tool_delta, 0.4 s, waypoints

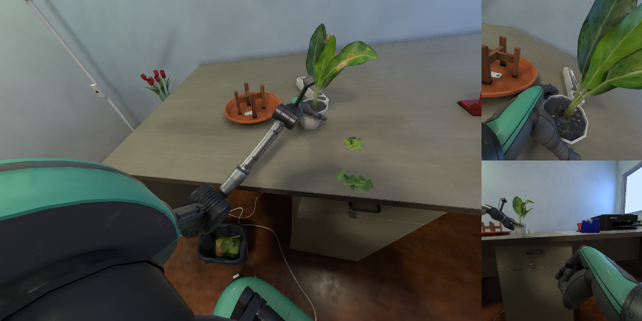R 333 503 -37, -31 57 76, 60 -51 62, 0, tips 21 44 81, 18 47 124, 7 44 75, -10 40 66, -22 39 60. L 218 362 558, 81 52 28, 32 1 -95, 96, tips 15 23 117, 21 -116 118, 4 -117 119, -13 -118 115, -28 -114 95. Base. Head 38 36. Camera 1180, -12 73 67, 99 16 0

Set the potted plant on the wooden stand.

Rt501500500i500499500m500500500r500500501l500500500 L503505501t500495503i500506504m500506504r500505503l500506504 B500500500 E500500
